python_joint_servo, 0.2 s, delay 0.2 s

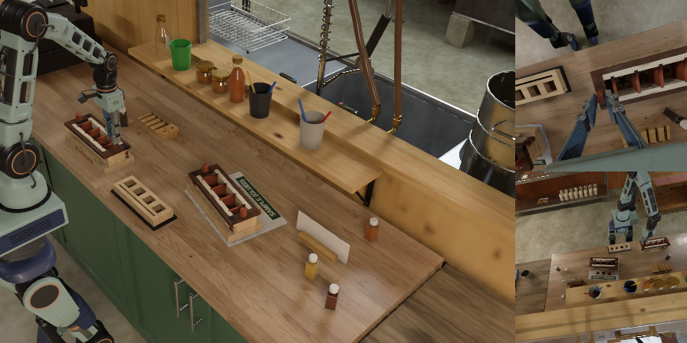R joints -9 15 10 121 -4 45 23, 400 123 1041, -1 0 -100, 1 100 0, 21. Torso joints 432. Base. Camera -349 -1296 2103, 57 55 -61, 72 -69 4
arm.servo_j([-0.160, 0.253, 0.181, 2.118, -0.068, 0.782, 0.395])
arm.gripper.move(0.021)
torso.move(0.432)
base.move(0.000, 0.000, 0.000)

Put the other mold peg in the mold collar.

arm.servo_j([-0.162, 0.261, 0.180, 2.123, -0.071, 0.769, 0.397])
arm.gripper.move(0.010)
